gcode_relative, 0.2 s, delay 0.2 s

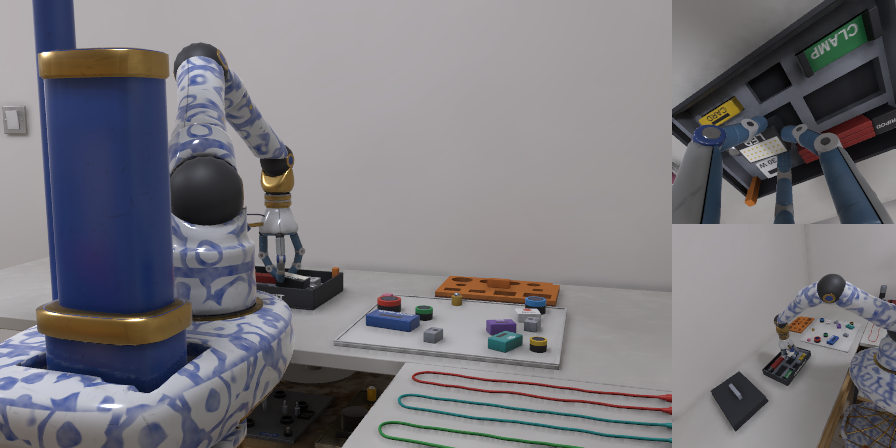R 569 110 54, -1 0 -100, 88 47 -1, 28, tips 0 -30 146, 4 2 145, -27 16 146. Base. Camera -862 -522 401, 93 32 -15, 33 -94 -1

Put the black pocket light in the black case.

G91 G1 X-0.3 Y7.6 Z-0.7 A-1.5 B-0.2 C0.2 S13.3
